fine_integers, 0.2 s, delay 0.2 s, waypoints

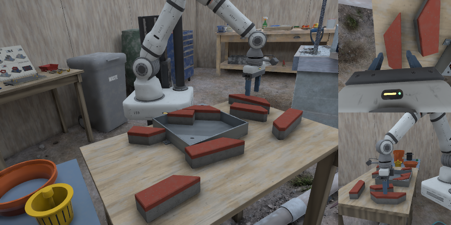R 128 508 83, 0 -1 -100, 78 -63 0, 66. Base. Camera 1146 319 416, -90 -18 -39, -17 98 -7
12841,50757,8264,28267,13537,-97,6578,0,0,0

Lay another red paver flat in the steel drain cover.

12729,50763,8129,28237,13737,-54,6578,-41,0,0
